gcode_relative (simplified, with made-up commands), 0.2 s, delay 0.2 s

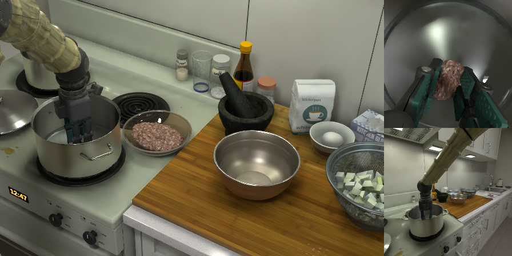R 694 23 53, 0 0 -100, -50 -86 0, 29. Camera -198 -758 964, 71 36 -60, 47 -88 2

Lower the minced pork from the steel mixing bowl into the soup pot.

G91 G1 X0.1 Y0.4 Z0.1 A0.0 B0.0 C0.0 S28.4
